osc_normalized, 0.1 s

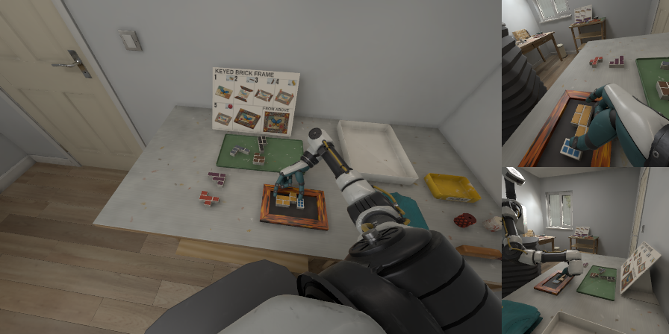R 336 -352 45, -59 43 -69, 60 80 0, 53, tips 16 1 125, 15 95 125, 7 45 63, -10 43 56, -22 41 51. Base. Camera 72 -43 663, 56 -31 -77, -48 -88 1

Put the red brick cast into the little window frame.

[0.000, 0.001, 0.030, 0.000, 0.000, 0.000, -0.15, 0.000, 0.000, 0.000, 0.000, 0.000, 0.000, 0.000, -0.001, 0.018, 0.000, -0.002, 0.011, 0.003, -0.009, 0.007, 0.000, 0.000, 0.000]
